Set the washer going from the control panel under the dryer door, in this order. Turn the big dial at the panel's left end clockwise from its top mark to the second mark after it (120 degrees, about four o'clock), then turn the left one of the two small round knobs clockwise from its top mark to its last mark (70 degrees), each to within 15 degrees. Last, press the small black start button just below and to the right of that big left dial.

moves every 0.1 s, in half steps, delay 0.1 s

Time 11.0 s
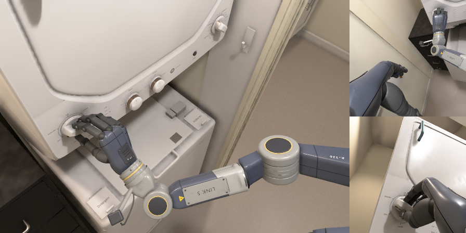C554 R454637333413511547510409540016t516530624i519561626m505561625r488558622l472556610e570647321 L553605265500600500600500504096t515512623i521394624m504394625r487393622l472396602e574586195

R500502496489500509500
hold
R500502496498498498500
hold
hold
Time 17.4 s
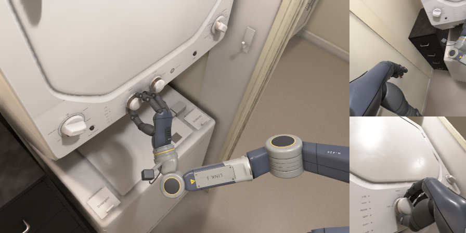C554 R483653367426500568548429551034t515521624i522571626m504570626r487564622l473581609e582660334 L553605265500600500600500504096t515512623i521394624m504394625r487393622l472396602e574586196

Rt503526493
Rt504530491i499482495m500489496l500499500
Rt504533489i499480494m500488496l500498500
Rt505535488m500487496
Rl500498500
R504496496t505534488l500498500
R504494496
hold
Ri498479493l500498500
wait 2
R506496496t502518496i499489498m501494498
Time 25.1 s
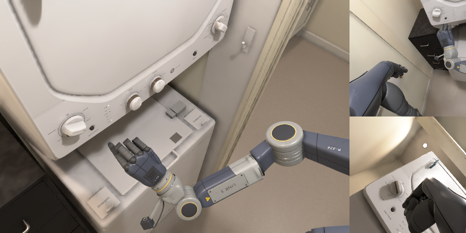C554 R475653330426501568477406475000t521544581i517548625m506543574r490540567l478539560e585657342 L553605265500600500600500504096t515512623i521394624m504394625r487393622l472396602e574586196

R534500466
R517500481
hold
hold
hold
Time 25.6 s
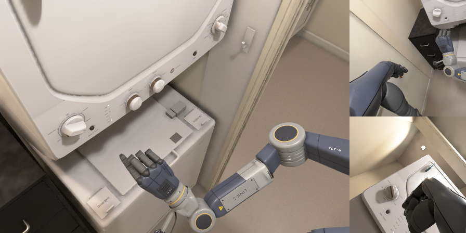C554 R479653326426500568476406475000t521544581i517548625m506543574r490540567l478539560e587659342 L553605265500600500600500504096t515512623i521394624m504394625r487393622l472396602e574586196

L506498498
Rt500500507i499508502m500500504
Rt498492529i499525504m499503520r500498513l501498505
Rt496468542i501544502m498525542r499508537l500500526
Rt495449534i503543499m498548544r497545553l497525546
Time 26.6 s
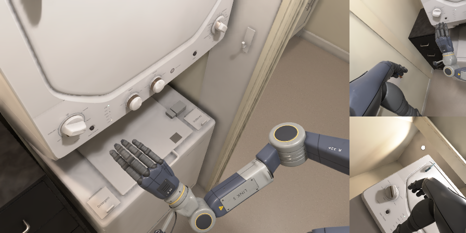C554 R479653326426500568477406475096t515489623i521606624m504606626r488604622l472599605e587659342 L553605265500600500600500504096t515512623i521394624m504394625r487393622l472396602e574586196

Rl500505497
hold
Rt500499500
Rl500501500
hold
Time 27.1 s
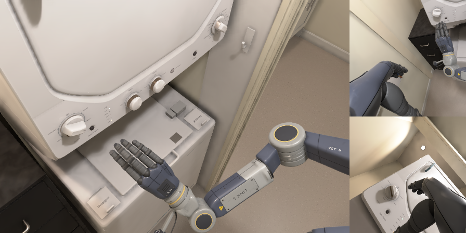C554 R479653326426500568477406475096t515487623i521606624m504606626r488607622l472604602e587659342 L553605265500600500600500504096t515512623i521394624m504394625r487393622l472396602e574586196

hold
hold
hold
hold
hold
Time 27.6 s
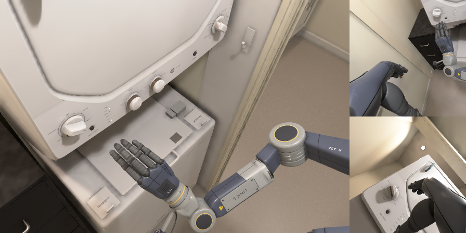C554 R479653326426500568477406475096t515488623i521606624m504606626r488607622l472605602e587659342 L553605265500600500600500504096t515512623i521394624m504394625r487393622l472396602e574586196

hold
hold
hold
hold
hold
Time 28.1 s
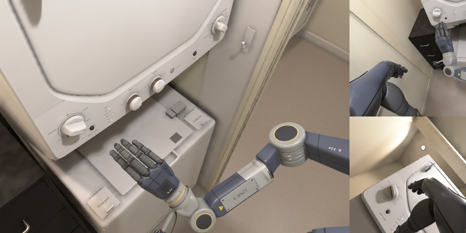C554 R479653326426500568477406475096t515488623i521606624m504606626r488607622l472605602e587659342 L553605265500600500600500504096t515512623i521394624m504394625r487393622l472396602e574586196

done
